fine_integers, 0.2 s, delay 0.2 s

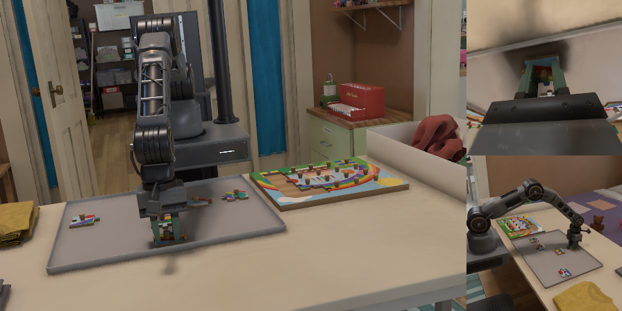R 625 -86 23, 0 0 -100, 2 -100 0, 27. Base. Camera 1554 -85 424, -95 16 -26, 19 98 -9
62542,-8603,2343,-31395,-392,7,2700,0,0,0

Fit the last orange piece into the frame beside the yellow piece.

62538,-8604,2354,-31395,-393,8,0,7,1,1
